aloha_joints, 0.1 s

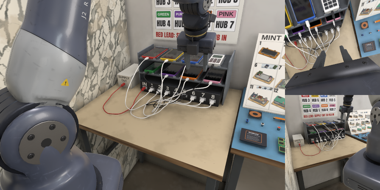R joints 40 34 83 7 46 -19, 478 -330 222, 28 -13 -95, -42 -91 0, 49. Torso joints 520. Base. Camera -161 -204 471, 87 10 -49, 7 -100 -7
[0.702, 0.597, 1.443, 0.115, 0.804, -0.331, 0.45, 0.520, 0.000, 0.000, 0.000]

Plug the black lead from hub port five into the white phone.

[0.672, 0.530, 1.531, 0.105, 0.787, -0.297, 0.54, 0.520, 0.000, 0.000, 0.000]
